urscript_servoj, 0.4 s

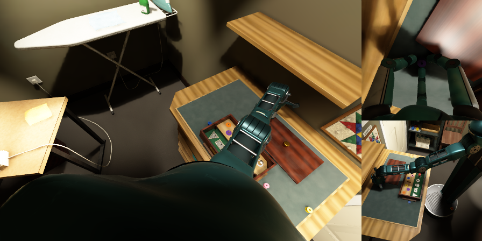R joints 15 55 34 -14 -47 -160, 697 -184 26, 6 -4 -100, -87 49 -7, 27, tips 0 -22 152, 18 11 153, -19 11 153. Torso joints 623. Base. Camera 92 29 703, 47 22 -86, 43 -90 0
servoj([0.2553, 0.9588, 0.6007, -0.2414, -0.8263, -2.7947])
rq_move(209)
set_thumb([0.000, -0.022, 0.152])
set_index([0.018, 0.011, 0.153])
set_middle([-0.019, 0.011, 0.153])
set_torso([0.623])
set_base([0.000, 0.000, 0.0000])

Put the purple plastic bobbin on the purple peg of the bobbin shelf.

servoj([0.2552, 0.9625, 0.5879, -0.2435, -0.8176, -2.7922])
rq_move(225)
set_thumb([0.000, -0.017, 0.152])
set_index([0.014, 0.008, 0.153])
set_middle([-0.014, 0.008, 0.153])
set_base([0.000, 0.000, -0.0003])
